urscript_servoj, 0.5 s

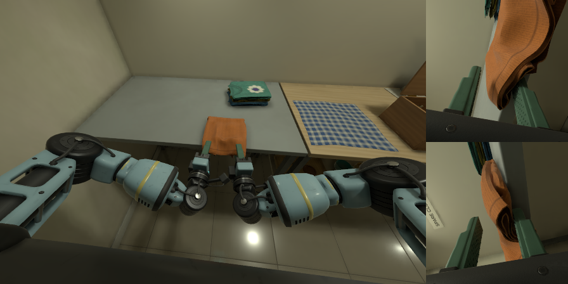R joints 102 22 -118 112 -26 -93 24, 548 -54 822, 99 11 -7, -7 0 -100, 37. L joints 103 22 -118 112 -26 -93 25, 552 60 823, 99 -10 -6, -6 -2 -100, 38. Torso joints 356. Base. Head 6 49. Camera 209 8 1254, 66 7 -75, 10 -99 0
servoj([1.7851, 0.3829, -2.0592, 1.9582, -0.4498, -1.6254, 0.4256]) # right
rq_move(168) # right
servoj([1.7892, 0.3917, -2.0628, 1.9538, -0.4558, -1.6281, 0.4447]) # left
rq_move(166) # left
set_torso([0.356])
set_base([0.000, 0.000, 0.0000])
set_head([0.1003, 0.8511])

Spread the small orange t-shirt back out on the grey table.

servoj([1.7845, 0.3784, -2.0582, 1.9632, -0.4519, -1.6258, 0.4207]) # right
servoj([1.7878, 0.3856, -2.0602, 1.9557, -0.4572, -1.6267, 0.4393]) # left
